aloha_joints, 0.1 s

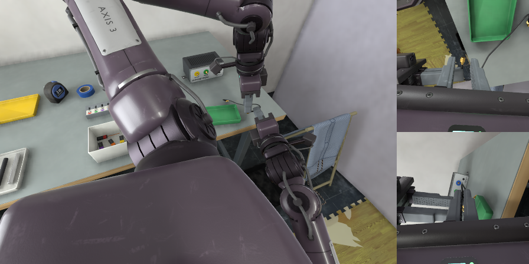R joints 39 -12 -77 83 -8 -15 -75, 346 431 82, 17 98 -11, 35 -16 -92, 3. L joints 35 129 -35 129 -63 29 97, 316 450 100, 15 -10 -98, 31 95 -5, 24. Torso joints 579. Camera 71 101 484, 15 59 -79, 97 -24 0
[0.616, 2.252, -0.606, 2.256, -1.099, 0.504, 1.701, 0.22, 0.687, -0.206, -1.338, 1.442, -0.142, -0.257, -1.302, 0.03, 0.579]

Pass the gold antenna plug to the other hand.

[0.614, 2.230, -0.629, 2.258, -1.080, 0.473, 1.713, 0.22, 0.687, -0.206, -1.338, 1.443, -0.142, -0.256, -1.302, 0.03, 0.579]
